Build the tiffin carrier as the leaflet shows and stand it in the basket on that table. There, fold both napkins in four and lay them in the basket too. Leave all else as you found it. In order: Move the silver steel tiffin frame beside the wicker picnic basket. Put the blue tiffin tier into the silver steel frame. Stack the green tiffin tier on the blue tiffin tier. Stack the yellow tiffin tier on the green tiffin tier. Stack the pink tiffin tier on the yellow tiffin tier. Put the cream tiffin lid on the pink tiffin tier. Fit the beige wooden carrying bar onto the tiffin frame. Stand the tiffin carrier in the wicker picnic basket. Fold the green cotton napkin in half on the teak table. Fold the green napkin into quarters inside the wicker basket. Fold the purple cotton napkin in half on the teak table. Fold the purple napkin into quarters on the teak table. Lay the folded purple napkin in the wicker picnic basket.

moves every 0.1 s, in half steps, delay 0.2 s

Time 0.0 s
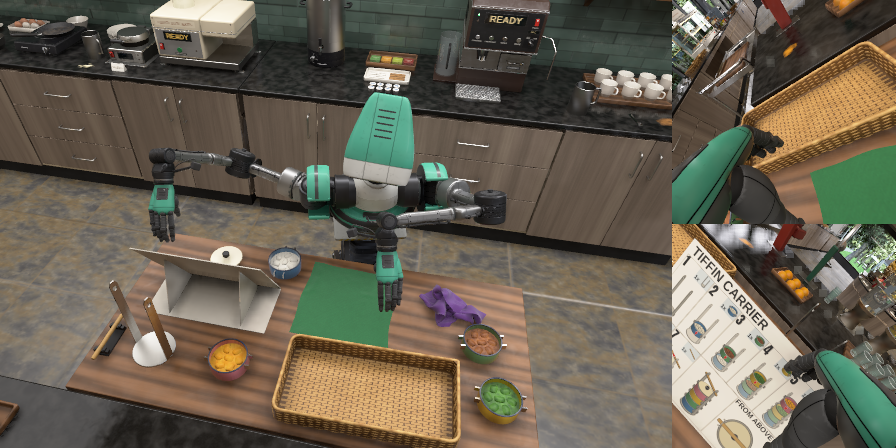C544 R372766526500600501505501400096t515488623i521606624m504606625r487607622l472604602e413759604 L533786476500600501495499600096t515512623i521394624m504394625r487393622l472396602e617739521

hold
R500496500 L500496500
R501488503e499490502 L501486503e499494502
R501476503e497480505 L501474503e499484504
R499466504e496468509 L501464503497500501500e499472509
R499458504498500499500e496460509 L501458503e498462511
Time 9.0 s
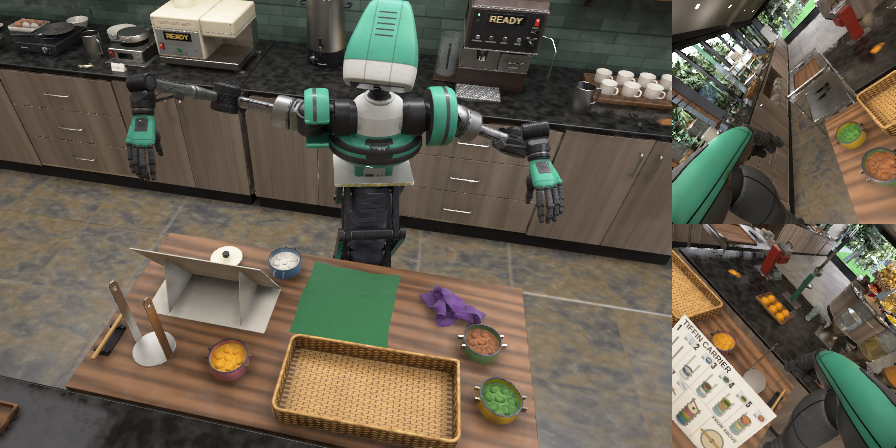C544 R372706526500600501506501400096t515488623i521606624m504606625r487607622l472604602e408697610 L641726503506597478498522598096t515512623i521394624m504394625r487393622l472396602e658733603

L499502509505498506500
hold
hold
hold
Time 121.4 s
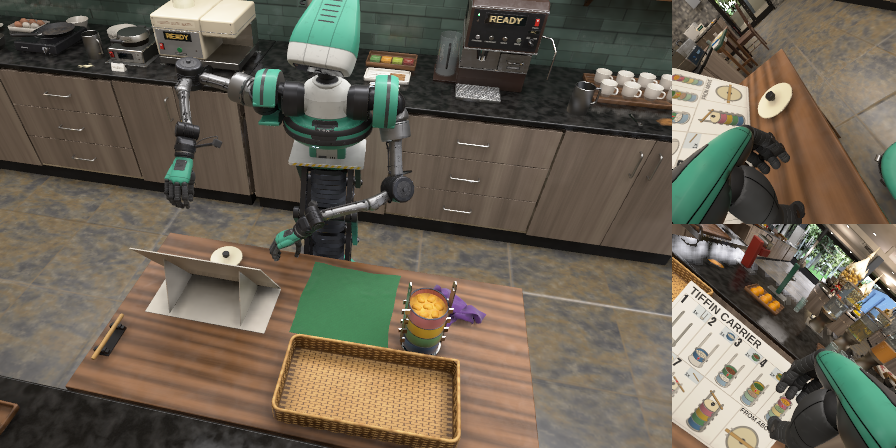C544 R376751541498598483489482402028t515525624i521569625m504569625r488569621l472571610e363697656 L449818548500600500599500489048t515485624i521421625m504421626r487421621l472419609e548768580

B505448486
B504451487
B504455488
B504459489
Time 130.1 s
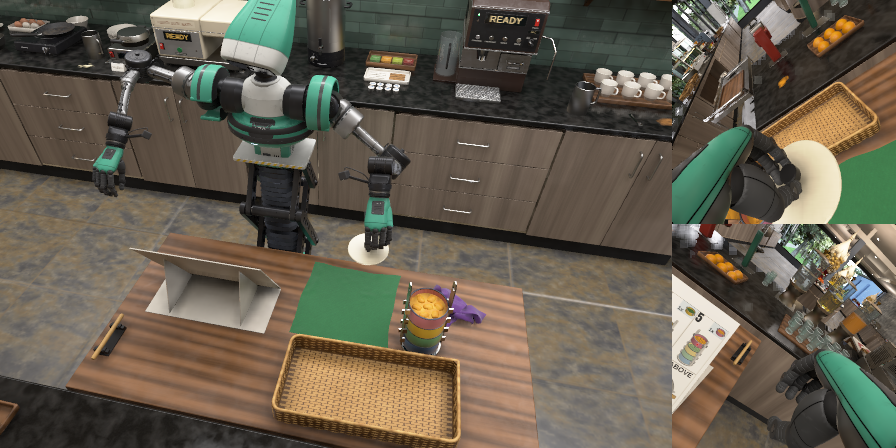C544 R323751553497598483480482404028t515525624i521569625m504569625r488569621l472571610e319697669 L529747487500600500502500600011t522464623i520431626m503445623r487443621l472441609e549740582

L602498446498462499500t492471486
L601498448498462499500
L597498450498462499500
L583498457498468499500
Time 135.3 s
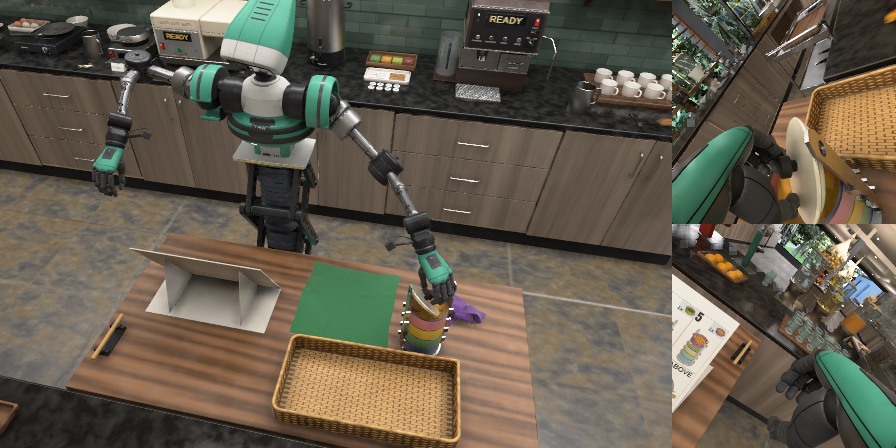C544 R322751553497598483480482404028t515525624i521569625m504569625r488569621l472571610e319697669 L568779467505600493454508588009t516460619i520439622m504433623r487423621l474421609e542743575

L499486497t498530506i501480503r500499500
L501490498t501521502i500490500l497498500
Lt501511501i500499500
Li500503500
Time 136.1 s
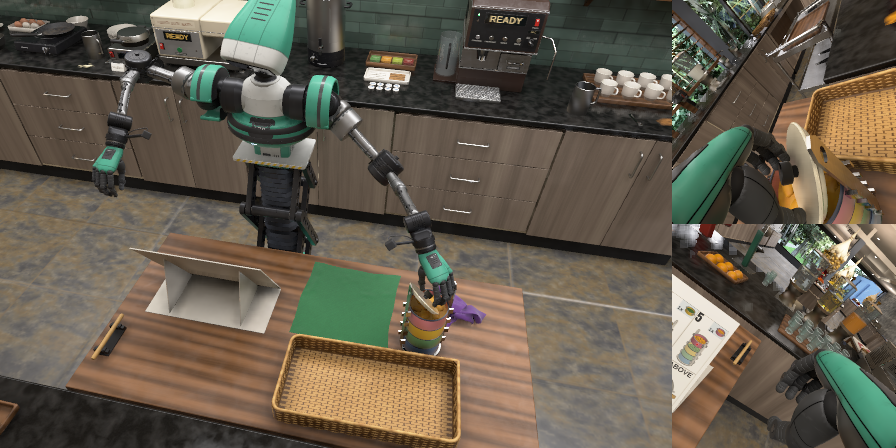C544 R322751553497598483480482404028t515525624i521569625m504569625r488569621l472571610e319697669 L567778466505600493454508588052t514490625i521423625m504424625r487423621l473421609e542742575

L496482495t501495500i500501500
L492484494t501495500i500499500
L488484492t500497500l501501501
L490488493
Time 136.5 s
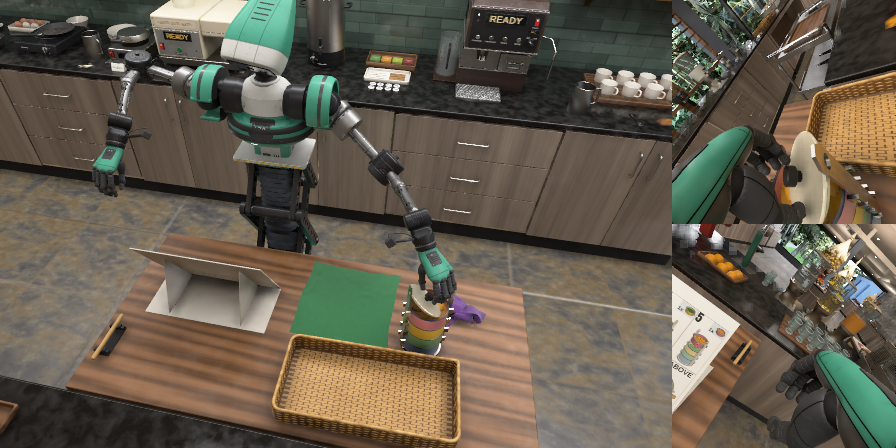C544 R323751553497598483480482404028t515525624i521569625m504569625r488569621l472571610e319697669 L566774465504600493454508588045t516484625i521425625m504424625r487423621l471420608e542741574

hold
Lt499500500
hold
hold
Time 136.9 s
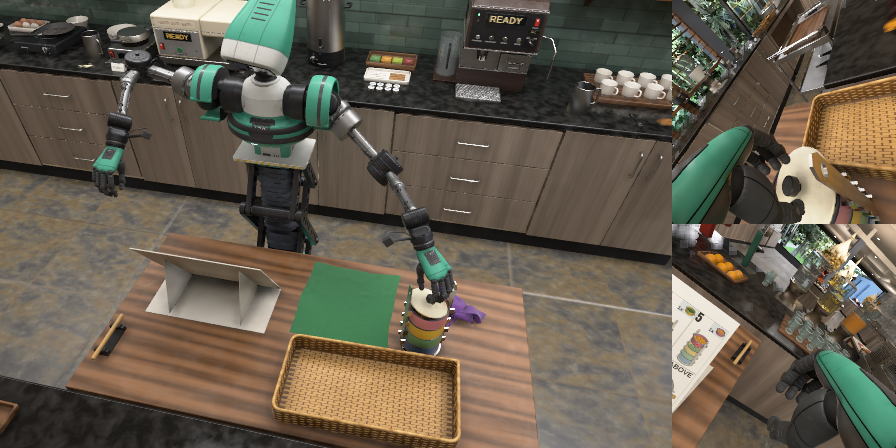C544 R323751553497598483480482404028t515525624i521569625m504569625r488569621l472571610e319697669 L565773465504600493454508588044t515483625i521424625m504424625r487423621l472421609e541740573

hold
L500500500500504500500
L500500500500508500500
L503498499503510499500
L503498499503510499500
L503500499502508501500
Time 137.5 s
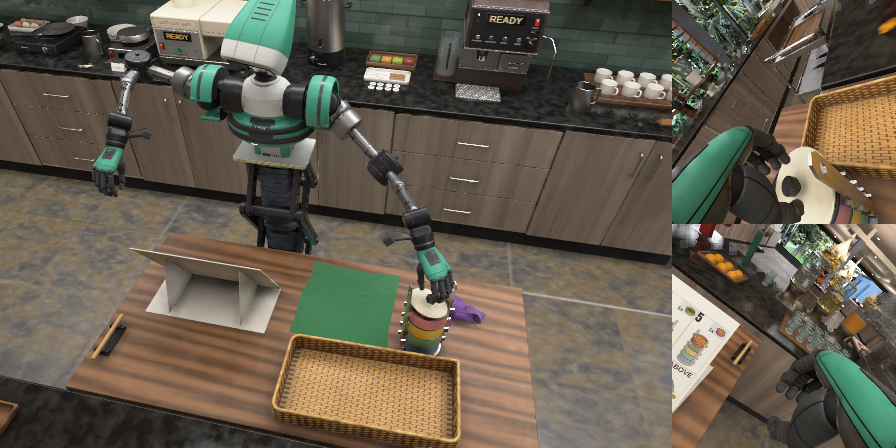C544 R322751553497598483480482404028t515525624i521569625m504569625r488569621l472571610e319697669 L565773464504600494458507590044t515483625i521424625m504424625r487423621l472421609e541740573

L502502501500508500500
L502500501500510500500
L502498501502510501500
L503498499502510501500
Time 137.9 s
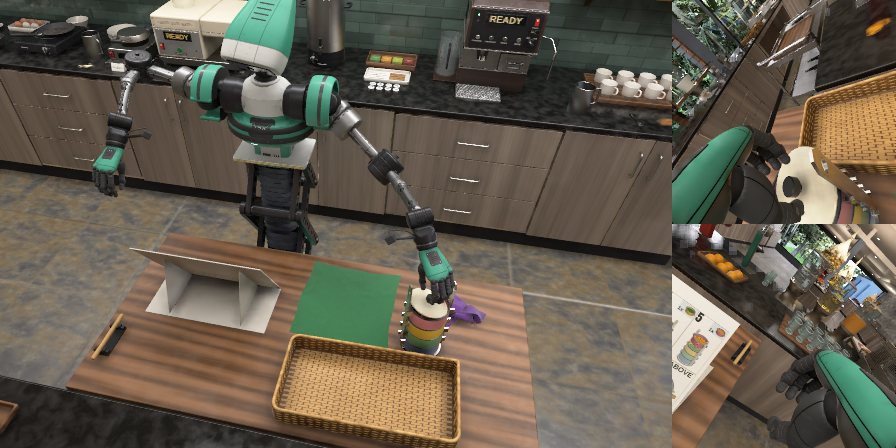C544 R322751553497598483480482404028t515525624i521569625m504569625r488569621l472571610e319697669 L566773464504600494464507593044t515483625i521424625m504424625r487423621l472421609e542740573

L503500499502510501500
L500500500500508500500
L500498500500508500500
L502500501502510501500
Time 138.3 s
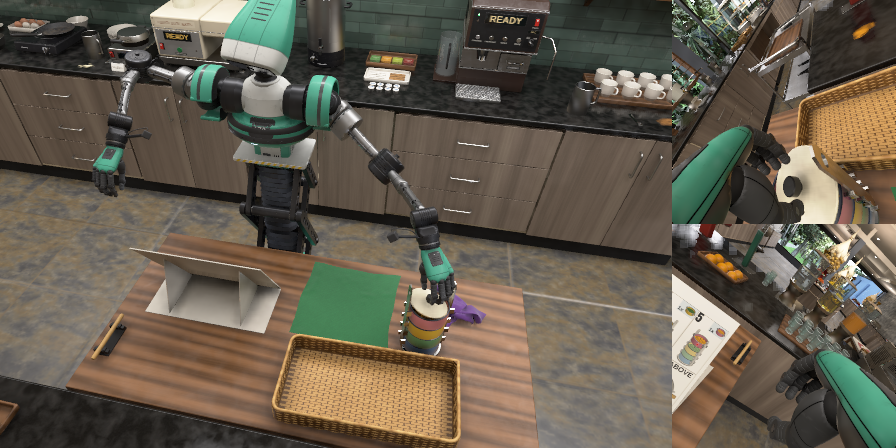C544 R322751553497598483480482404028t515525624i521569625m504569625r488569621l472571610e319697669 L566773464503600495470506595044t515483625i521424625m504424625r487423621l472421609e542739572

L503500499502510501500
L501500498502508501500
L500500500501508498500
L502500501501510498500
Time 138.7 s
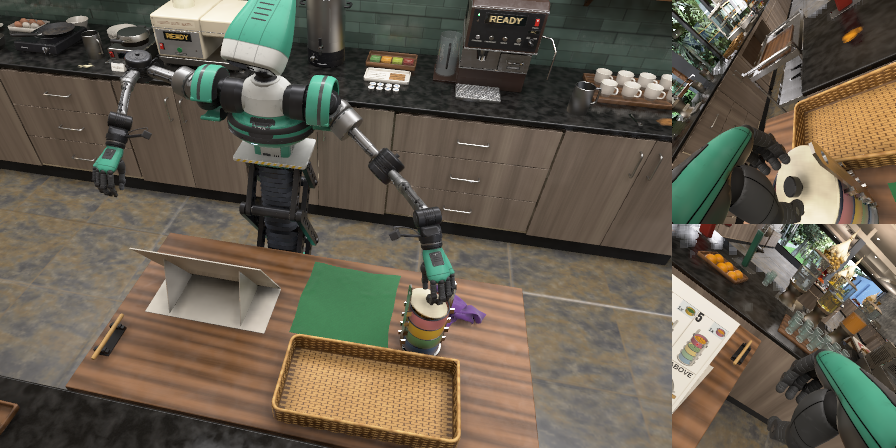C544 R322751553497598483480482404028t515525624i521569625m504569625r488569621l472571610e319697669 L566773464502600496477505597044t515483625i521424625m504424625r487423621l472421609e542738571

L502498501502510501500
L503498499502510501500
L501500498502510501500
L500502500500508500500
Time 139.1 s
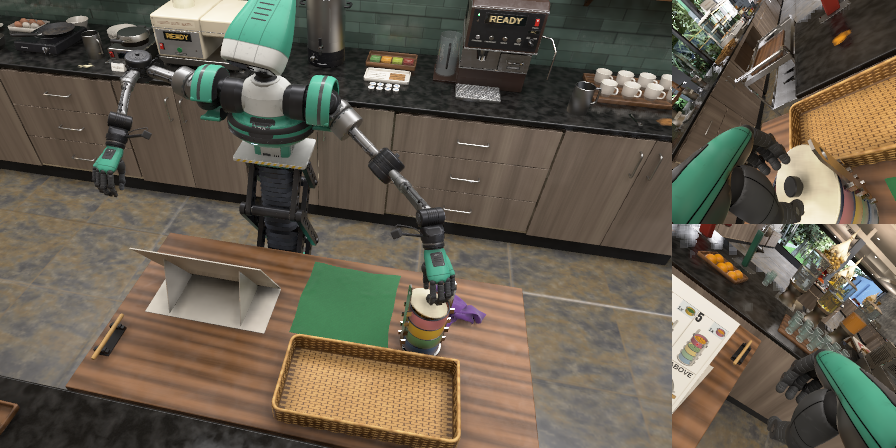C544 R322751553497598483480482404028t515525624i521569625m504569625r488569621l472571610e319697669 L566773464502600497484503599044t515483625i521424625m504424625r487423621l472421609e542737570

L500500500500508500500
L502500501502510501500
L503498499502510501500
L502500501503508499500
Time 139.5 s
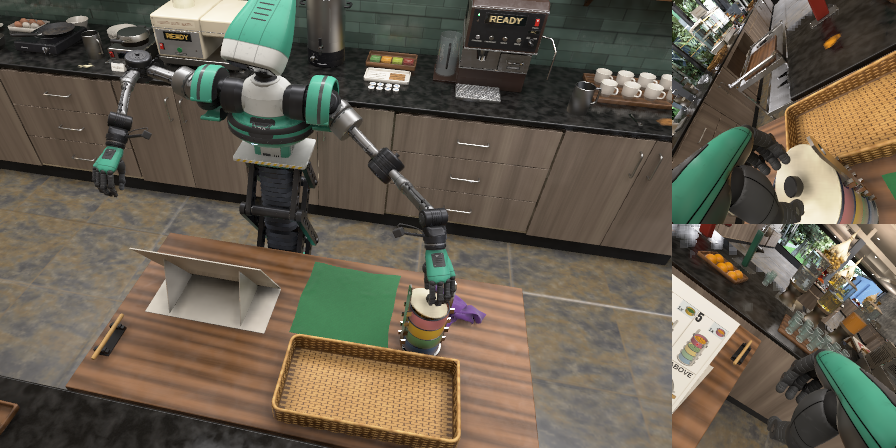C544 R322751553497598483480482404028t515525624i521569625m504569625r488569621l472571610e319697669 L566773464501600497491503600044t515483625i521424625m504424625r487423621l472421609e541736569

L500500500503508499500
L500500500502510501500
L501500498500510500500
L503500499500510500500
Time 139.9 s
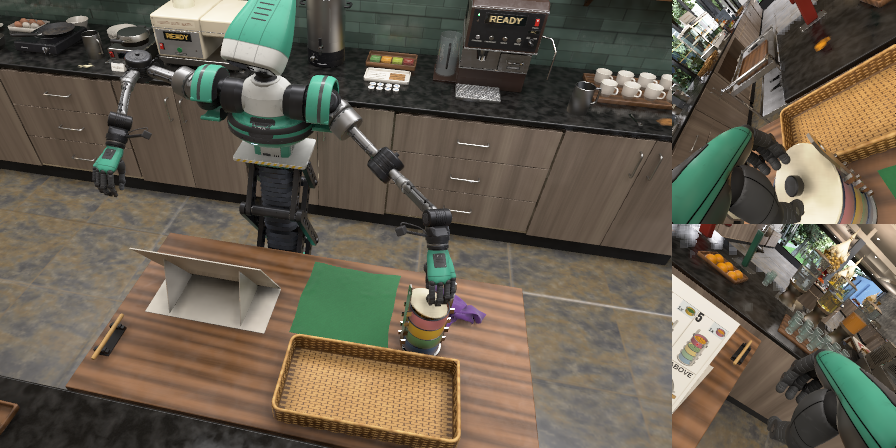C544 R322751553497598483480482404028t515525624i521569625m504569625r488569621l472571610e319697669 L567773464501600499497501600044t515483625i521424625m504424625r487423621l472421609e541734568

L502500501502510501500
L502500501502510501500
L500502500502508501500
L500504500500508500500
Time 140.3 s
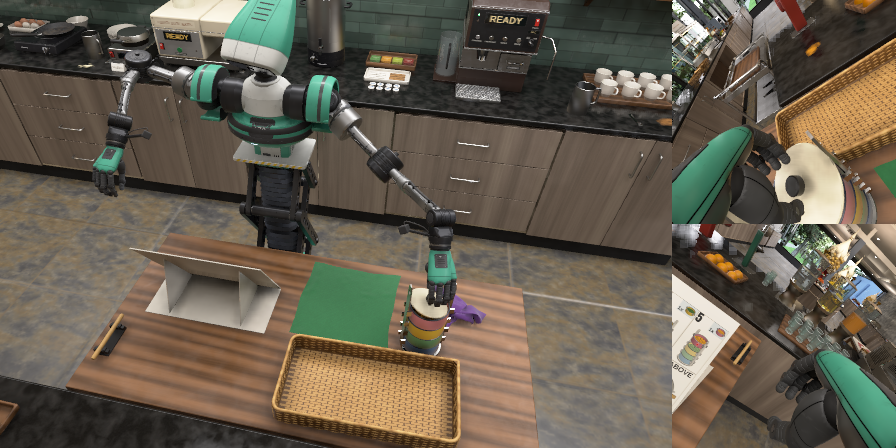C544 R322751553497598483480482404028t515525624i521569625m504569625r488569621l472571610e319697669 L567773464500600499504501600044t515483625i521424625m504424625r487423621l472421609e540732566

L500508500501508498500
L503516499501506498500
L503522499
L502516501
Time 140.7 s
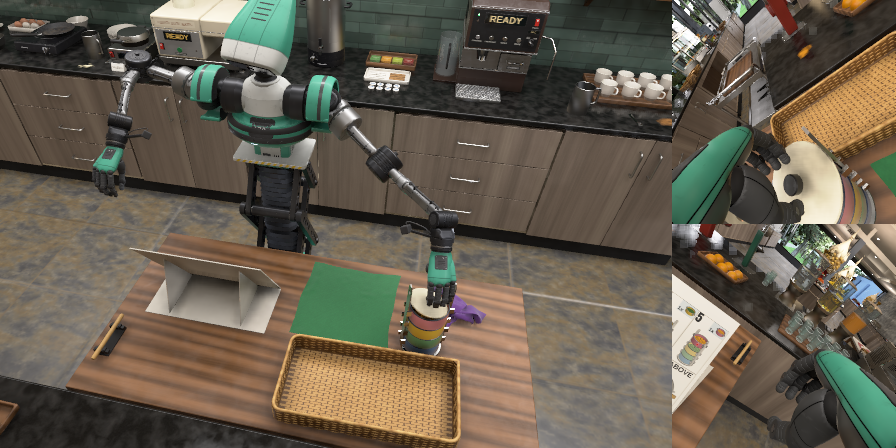C544 R322751553497598483480482404028t515525624i521569625m504569625r488569621l472571610e319697669 L567775464500600500510500600044t515483625i521424625m504424625r487423621l472421609e539731564

hold
L500500500
hold
hold
Lt500497500i500503500m500502501r500503500l500502500
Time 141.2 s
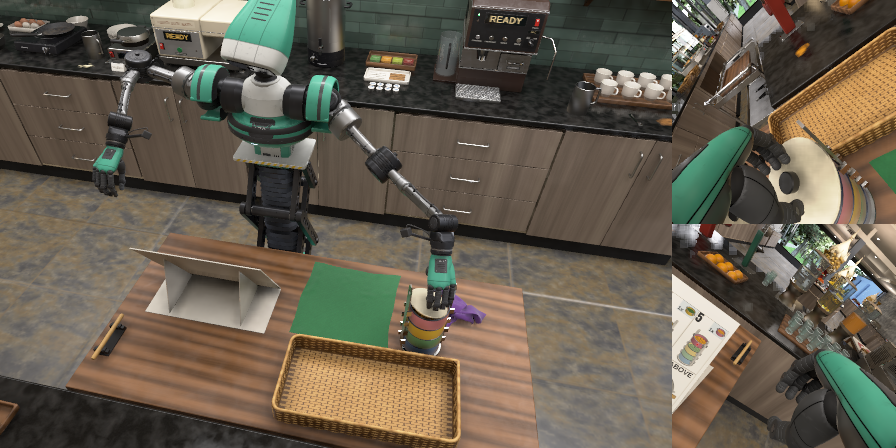C544 R322751553497598483480482404028t515525624i521569625m504569625r488569621l472571610e319697669 L567777464501600500510500599044t515483625i521424625m504424625r487423621l472421609e538731564

Lt500494500i500505500m500504501r500505500l500504500
Li500505500m500505500r500505500
Lt500495500i500505500m500506500r500505500l500504500
Lt500495500i500505500m500506500r500505500l500504500
Lt500495500i500505500m500505500r500505500l500504500
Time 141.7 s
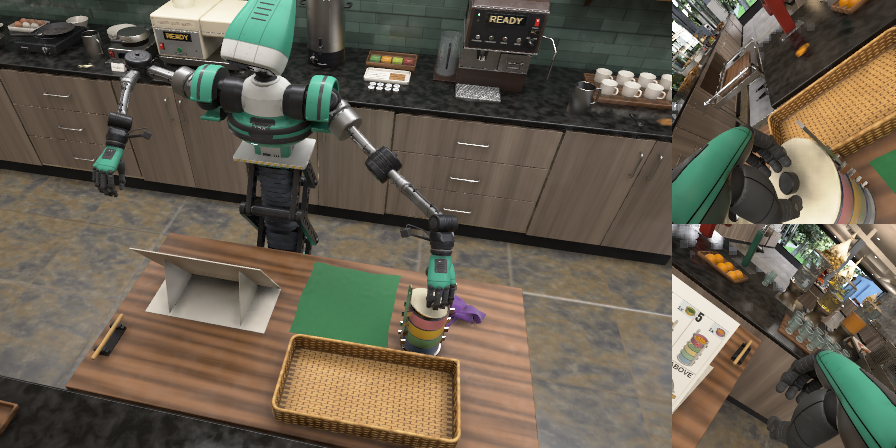C544 R322751553497598483480482404028t515525624i521569625m504569625r488569621l472571610e319697669 L567777464501600500510500599033t515477625i521429626m504429625r487428621l472425609e538731564

Lt500495500i500506500m500506500r500505500l500505500
Lt500499500i500506500m500506500r500505500l500505500
Li500506500m500506500r500505500l500505500
Li500501500m500506500r500505500l500506500
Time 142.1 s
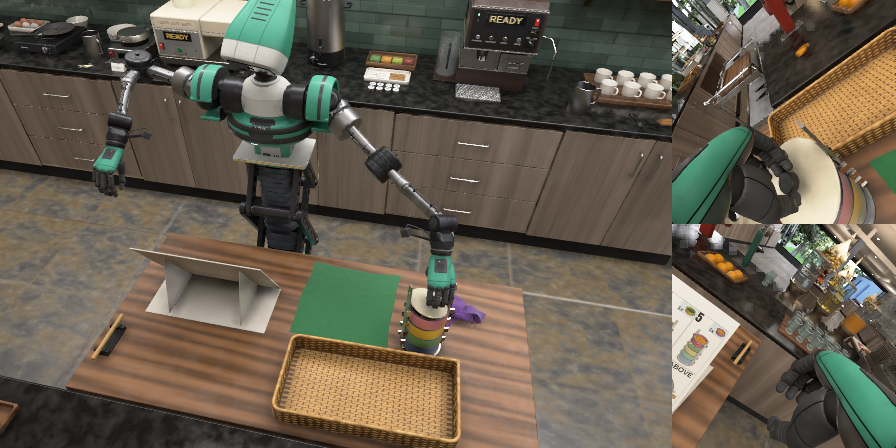C544 R322751553497598483480482404028t515525624i521569625m504569625r488569621l472571610e319697669 L567777464501600500510500599023t515474625i521436626m504436626r487435622l472431609e538731564

Lm499503499r500505500l500506500
Lt501482495i499509497m500504498r500506500l500508500
Lt503467488i499517494m500507496r500505500
Lt503468488i499518494
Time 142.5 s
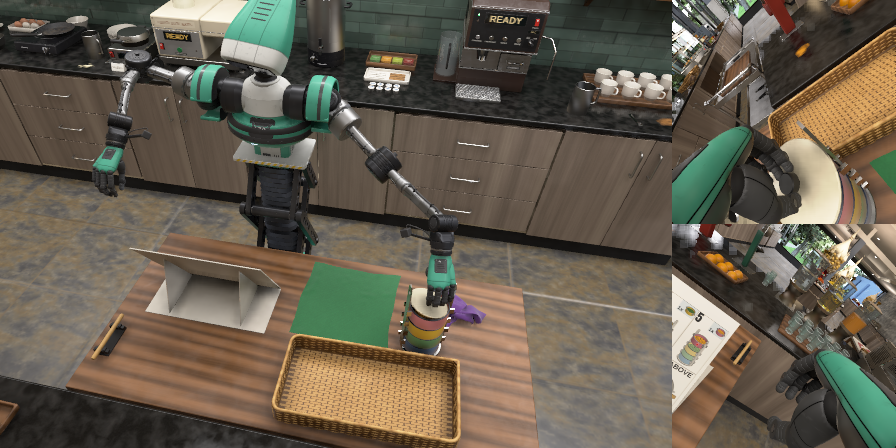C544 R322751553497598483480482404028t515525624i521569625m504569625r488569621l472571610e319697669 L567777464501600500510500599020t515474625i521437626m504439626r487441622l472438610e538731564

Lm500509496l500502500
Li499519493
Li499520492m501511495
Lt504471489i499521492
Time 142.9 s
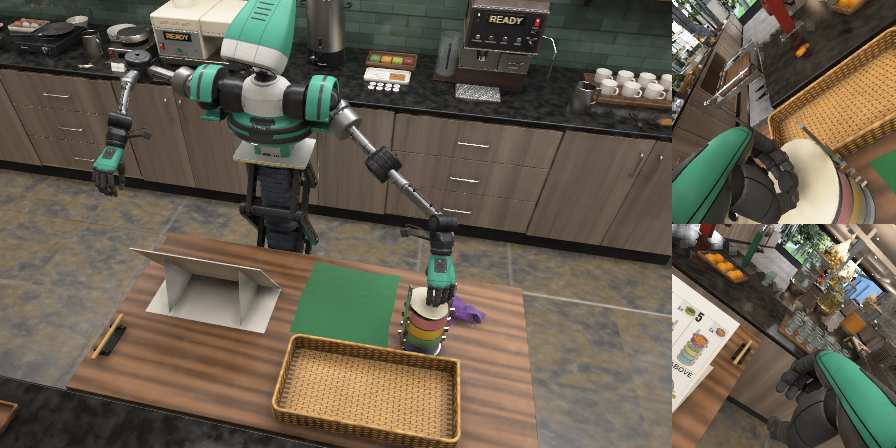C544 R322751553497598483480482404028t515525624i521569625m504569625r488569621l472571610e319697669 L567777464501600500510500599017t515470624i521437626m503438626r487444622l472443610e538731564

Lt504470488
Lt504469487i498521492m501512495
L500494500502500497500t504468487
L499490502503500492500t504468486i498522491
L499490502503500488500t504467486i499523491m501513494
L499494502503500485500
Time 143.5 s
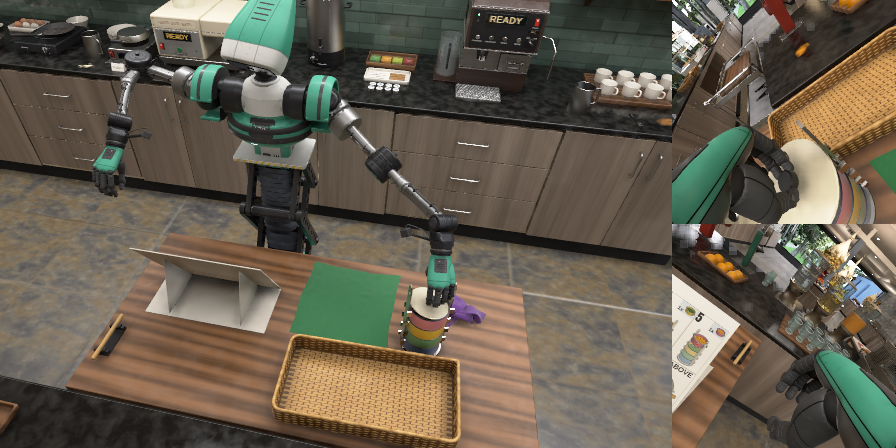C544 R322751553497598483480482404028t515525624i521569625m504569625r488569621l472571610e319697669 L567777464502600501510499599017t515470624i521437626m504438626r487444622l472443610e539731565

L497496501504500483500t504466485i498524490
L496498499504500483500
L496500499503500485500t504465484i499525490m501514494
L496500499502500487500t503464483i502525489
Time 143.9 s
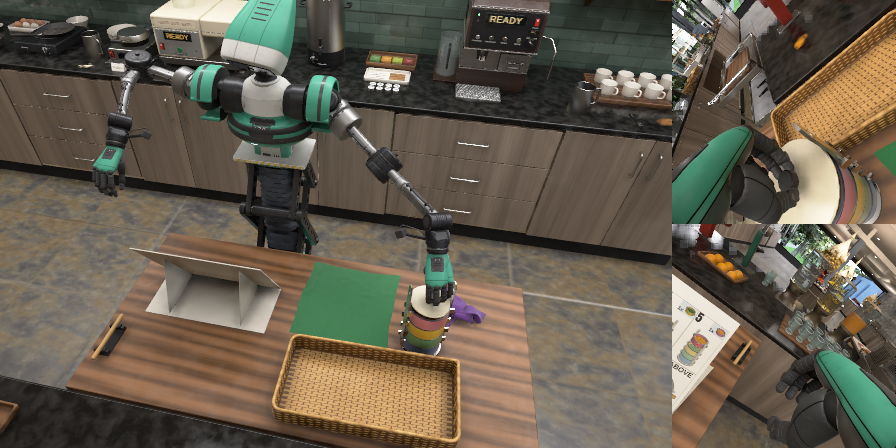C544 R323751553497598483480482404028t515525624i521569625m504569625r488569621l472571610e319697669 L567776465513599503510495599017t515470624i519437626m504438626r487444622l472443610e539733566

L497500501501500491500t502463483i501526489
Lt502463482m501514493
hold
L500498500
